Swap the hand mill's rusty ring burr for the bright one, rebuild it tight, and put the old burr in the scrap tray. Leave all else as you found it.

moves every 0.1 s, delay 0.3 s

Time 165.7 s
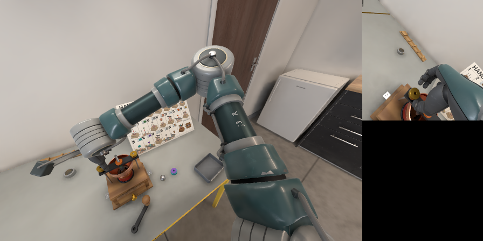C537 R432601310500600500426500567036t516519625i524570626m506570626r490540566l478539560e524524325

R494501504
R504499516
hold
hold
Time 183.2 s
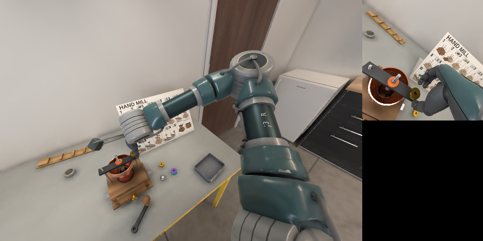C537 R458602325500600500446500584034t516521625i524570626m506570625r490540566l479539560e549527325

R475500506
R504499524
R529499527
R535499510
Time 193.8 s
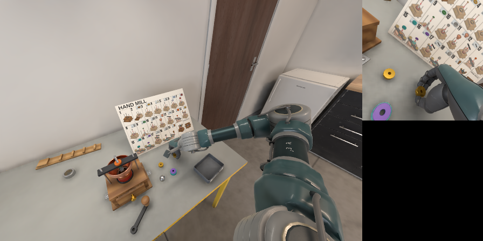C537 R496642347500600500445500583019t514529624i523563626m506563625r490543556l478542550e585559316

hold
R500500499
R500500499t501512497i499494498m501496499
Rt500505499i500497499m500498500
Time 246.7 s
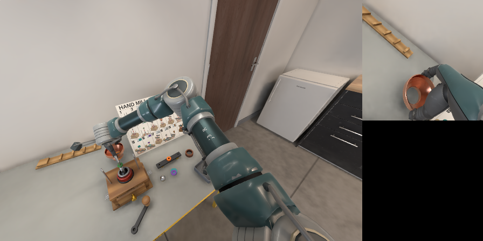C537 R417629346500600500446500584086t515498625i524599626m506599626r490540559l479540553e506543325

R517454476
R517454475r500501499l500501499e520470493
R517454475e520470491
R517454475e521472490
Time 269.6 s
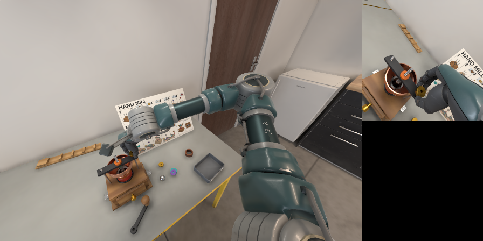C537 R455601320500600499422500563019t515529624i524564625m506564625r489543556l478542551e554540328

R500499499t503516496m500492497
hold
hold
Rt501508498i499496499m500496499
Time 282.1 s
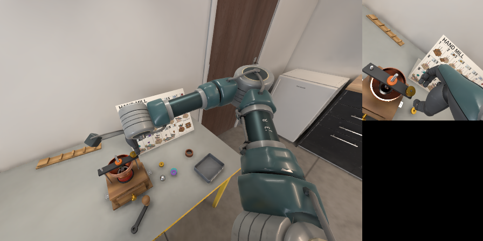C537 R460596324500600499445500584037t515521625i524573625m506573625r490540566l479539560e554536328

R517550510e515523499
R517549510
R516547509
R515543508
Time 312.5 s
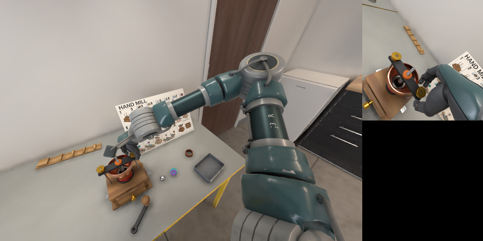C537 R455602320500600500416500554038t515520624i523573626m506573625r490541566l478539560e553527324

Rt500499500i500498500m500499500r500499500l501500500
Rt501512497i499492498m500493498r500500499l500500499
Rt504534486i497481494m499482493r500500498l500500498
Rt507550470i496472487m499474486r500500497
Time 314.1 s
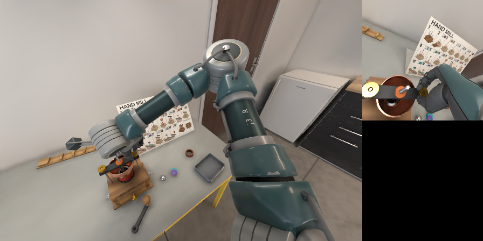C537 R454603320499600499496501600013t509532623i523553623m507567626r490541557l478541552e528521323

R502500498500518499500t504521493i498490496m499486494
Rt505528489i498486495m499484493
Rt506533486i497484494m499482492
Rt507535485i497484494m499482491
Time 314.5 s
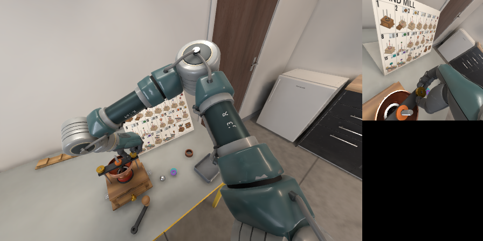C537 R455602321499600500556501583019t513530624i524562626m507565625r490542556l478542551e513521320

Rt504522493i498490497m500489495
Rt501503499i499498499m501498499
R500499499t500498500i499501500m501501500
Rt500498500i499502500m500501500
Rt500498500i500502500m500502500
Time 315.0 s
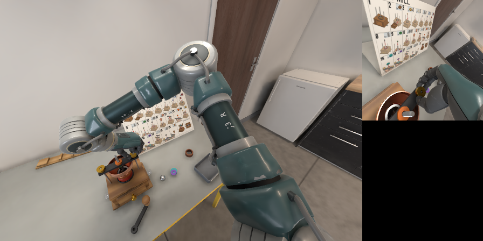C537 R455602321500600500563500578016t512531624i525561625m506563625r490543556l478542551e513521320

Rt500498500i500502500m500503500
Rt501493500i500509500m500508500r500498502l500499502
Rt502493501i499511500m500508500r500499504l500499503
Rt502495500i499508500m500505500r500497505l501497504
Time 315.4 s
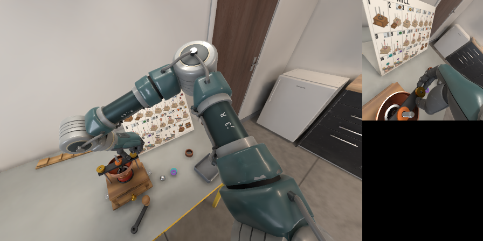C537 R455602321500600500563500578022t512527624i525564625m506566625r490543556l478542551e512521320

Rt502498500i499503500r500499506l501499505
hold
Ri500499500r500500504l500500503
hold
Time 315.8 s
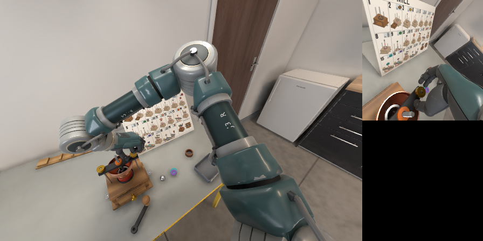C537 R455602321500600500563500578038t514521624i524574626m506574625r490540560l478539555e512521320

Rr500500502l500500502
R500499498500492500500
R500500498500470500500
R500501499500451500500
R501500498501441500500e546498509
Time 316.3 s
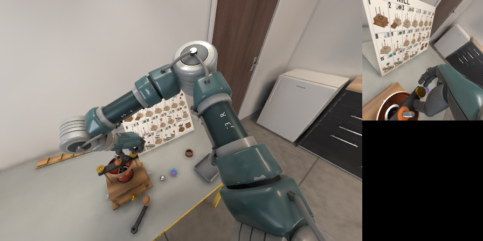C537 R455602321500600500563500578038t515521624i524573625m506574625r490540565l478539559e512521320

R501499498501440500500
R500499498500440500500
R500500498500441500500e561514506
R500500498501443500500
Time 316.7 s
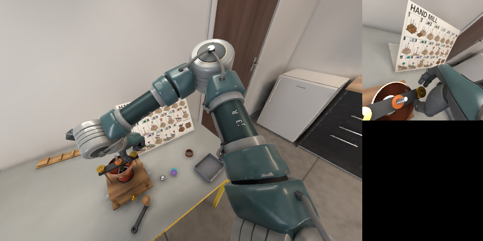C537 R455602321500600499511501599038t515521624i524573625m506574625r490540566l478539559e524521323

R500499498501449501500
R500499499500469501500
R499499500500488501500
hold
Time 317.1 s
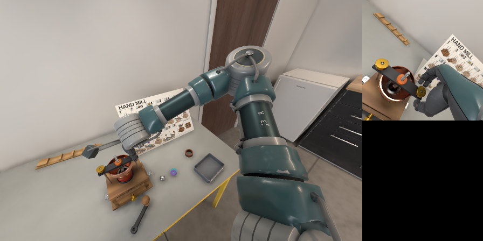C537 R455602320501600499434501575038t515521624i524573625m506574625r490540566l478539559e546525325

hold
Ri500499500
Rt500505500i500493500m500494500
Rt500511500i500489500m500488500
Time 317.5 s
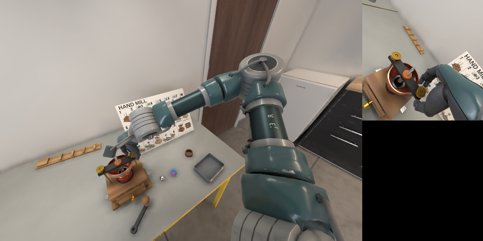C537 R455602320500600500416500554038t515521624i524573625m506574625r490540566l478539559e553528325

Rt500506500i500498500m500494500
Rt501516496i499492498m500493497r500500499l501500499
Rt504532487i497484494m499485493r500500497l501500497
Rt504534485i497482493m499484492
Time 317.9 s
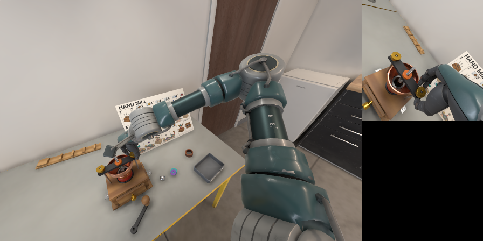C537 R455602320500600500416500554027t515525624i524567626m506568625r490540566l478539559e553528325

R499499498500504500500t504531486i498485494r500500497
R499499499500510500500t505535483i498482493m500483492r500500497l500500498
R499499499500519500500t505537480i497481492m500482491l500500498
R499499499500527500500r500500497l500500498e476489499
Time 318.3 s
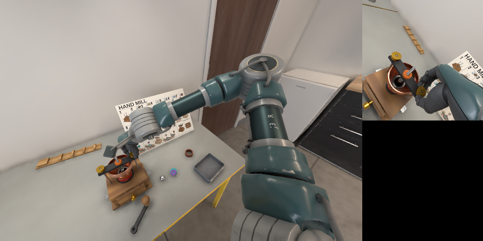C537 R455602320500600500416500554017t515531623i523563625m505564624r490540563l479539557e553528325

R498499500500532500500t508540477i496479491m500479490r499500497l500501498
R499499501500534500500t512543474i497478490m501477488l500501498
R500499501500527500500r500501498l500501498
Rt516541477i496482492m503479489r500501498l500501498
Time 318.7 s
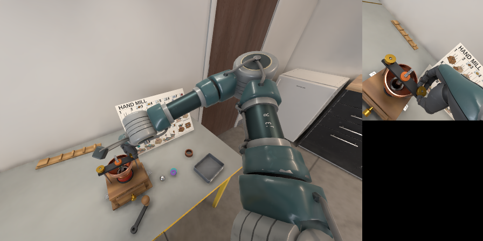C537 R455602320500600499431500572016t511533623i523562624m504564624r491540560l479540555e548526325

R500498500501505499500t516537481i494486494m501480491
Rt517532485i494489495m502485493r500501499
Rt517528488i496489496l500501499
R501499501500503500500t517525490i496490496m502488495r500502499
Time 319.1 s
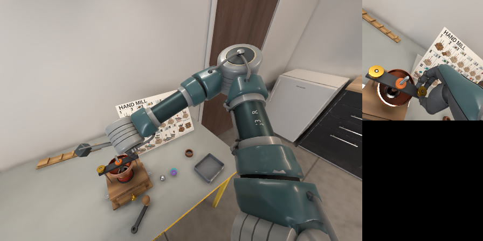C537 R455603320499600499458501591012t506534622i527558623m504565624r490541558l478541552e539523325

R500499500500512500500t517524491
R498499499500523500500t515523491m500489496
R498499499500537500500t514525490e463493494
R498499499500543500500t515530487i498484494m499486494
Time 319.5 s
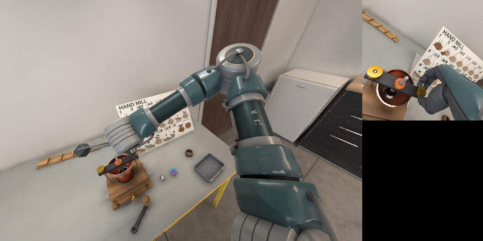C537 R455603320500600500461500592016t510532623i525562625m506564624r490542556l478542551e538523325

R498499499500531500500t516534483i497482492m498484492
Rt517536482i497480492m498483492
R499499499t518536481
R499499499500501500500t518539478i497479491m499482491
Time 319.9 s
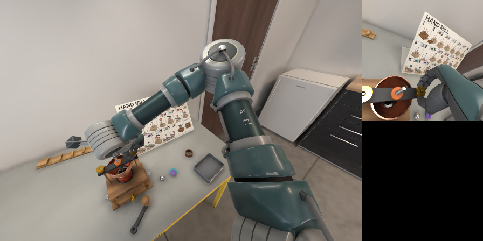C537 R455602320500600500502500600017t509532623i523563625m507564624r490543556l478542551e525521323

Rt519539479
R498499499500507500500t518538480m500483492
R498499500500517500500t518536480m501487494
R497499500500530500500t518535482i496479491m501489495
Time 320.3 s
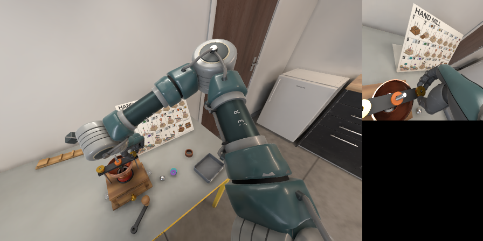C537 R455602320500600500513500599016t510532623i524563625m505563624r490543556l478542551e523521323

R497499500500542500500t519533483i496481492m501490496e472503495
R498499500500537501500t520531484m501491496
R498499500500521500500t521530486i497482493m500491496
Rt519529487
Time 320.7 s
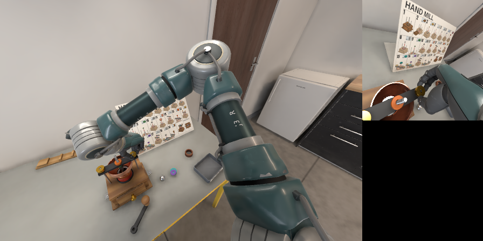C537 R455602321500600500534500594014t509533622i524563625m505561623r490543556l478542551e518522322

Rt510533483i497479491m500484493
Rt492522488i497484493m501484492
Rt492510495i498487495m500489494
Rt490497502i499496498m500498498r500499502l500499501
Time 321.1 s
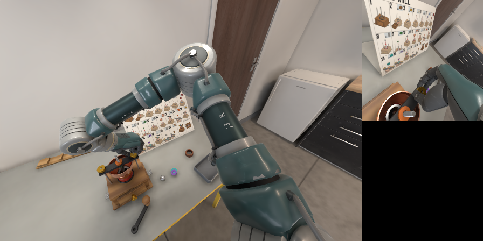C537 R455603321500600500562500578011t526537621i523562624m505564624r490543556l478542551e512523321

R497498495t490475509i501510501m500512502r500498506l501498505
Rt488461510i501519502m501521503r500497507l501497506
Rt486457510i501518502m501520503r500499507l501498507
Rt485452508
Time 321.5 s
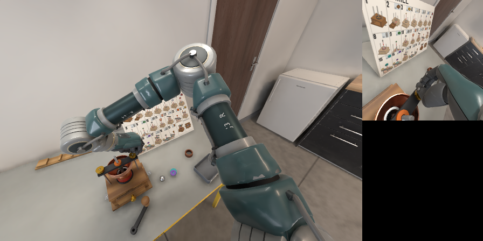C537 R456603321501600500563500577000t529555614i522559624m505558622r490543556l478542551e512523320

Rt483448506m500503500r500500502l500500502
Rt481446504r500500502l500500501
Rt482449501m500499500
Rt496486499
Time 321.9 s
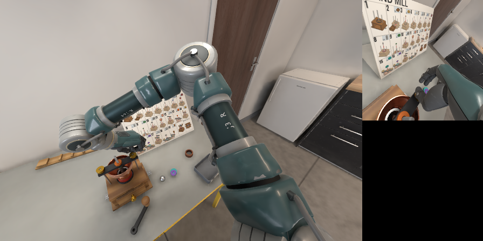C537 R455601322500600501564499577019t525545617i523578626m506580625r490541564l479539559e512522320

Rt506514502
Rt508521503
Rt506515501
hold
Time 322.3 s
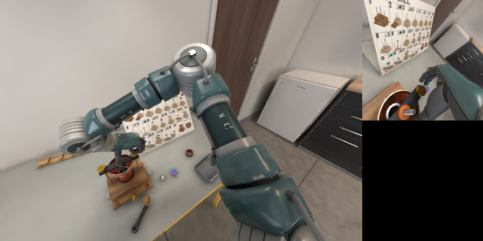C537 R455602321500600500563500578072t506492622i523579626m506579625r490540566l479539560e512523321

Rt501503500
hold
hold
R500499499
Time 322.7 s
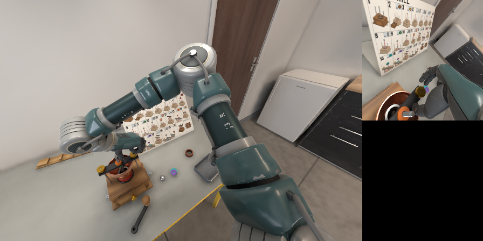C537 R455602321500600499563500578051t515513624i523579626m506579625r490540566l479539560e512522321

R500496499
R501488498
R504483496500499501500
R513490493500496500500
R524502489500492500500
R534513486500489500500
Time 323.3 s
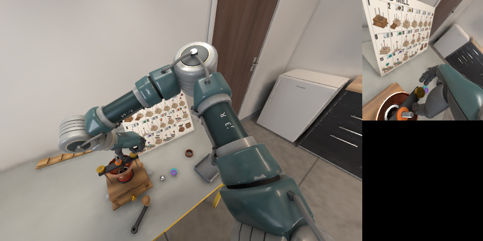C537 R455600321500600500563500578050t515514624i523579626m506579625r490540566l479539560e513522320

R540519485500487500500
R541526489500485500500
R539532496500484500500e533511508
R534537505500484499500e532517509
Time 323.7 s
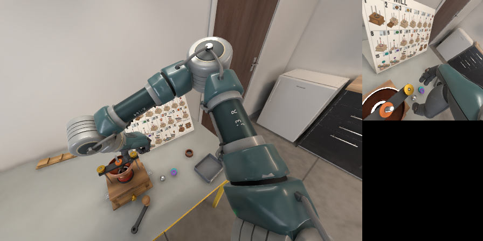C537 R464600317500600499555501584050t515514624i523579626m506579625r490540566l479539560e521520322

R529539512500484499500e534525511
R526541516500484499500e542541514
R525540517500484500500e549552511
R523537516501486500500e550554506
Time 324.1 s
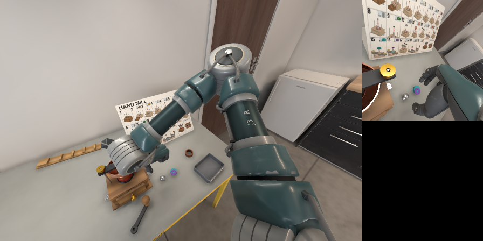C537 R480612316500600499536501593050t515514624i523579626m506579625r490540566l479539560e534524325

R520532514501488500500e547544500
R515524510501491500500e537534496
R510516506501493500500e528523495
R504508503e517513497
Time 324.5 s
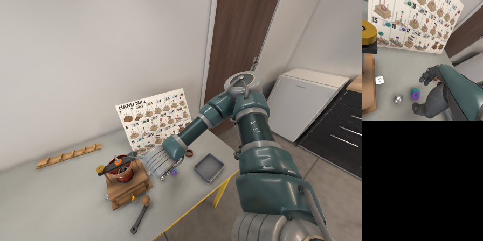C537 R490628322500600499514501599050t515514624i523579626m506579625r490540566l479539560e552542329

hold
hold
hold
hold
